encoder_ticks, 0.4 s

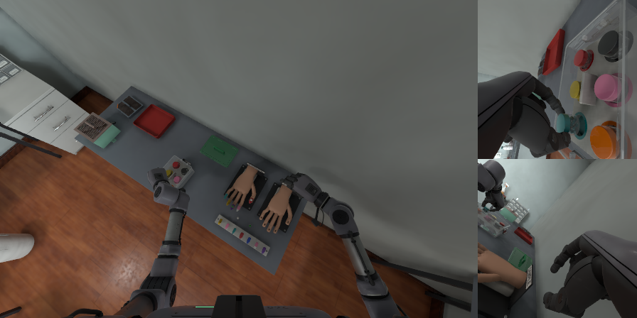R joints -25 29 122 82 -37 -66, 381 -205 187, 45 38 -81, 50 65 58, 18, tips 15 24 124, 22 69 125, 5 44 74, -11 40 66, -27 37 60. L joints -9 3 87 -47 -48 29, 421 403 81, -3 54 -84, -97 -23 -11, 14, tips 14 -26 124, 22 -64 125, 5 -45 63, -12 -42 56, -28 -40 51. Torso joints 560. Base. Head 0 69. Camera 216 0 898, 36 0 -93, 0 -100 0
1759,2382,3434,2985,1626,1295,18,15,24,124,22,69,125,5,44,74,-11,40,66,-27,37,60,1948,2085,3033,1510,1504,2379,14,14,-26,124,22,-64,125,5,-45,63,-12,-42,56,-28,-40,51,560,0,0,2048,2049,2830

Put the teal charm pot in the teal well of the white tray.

1759,2382,3434,2986,1626,1295,17,15,24,124,22,69,125,5,44,74,-11,40,66,-27,37,60,1951,2084,3008,1495,1519,2399,0,17,-40,121,21,-51,121,5,-45,63,-12,-42,56,-27,-39,52,560,0,0,2048,2049,2829
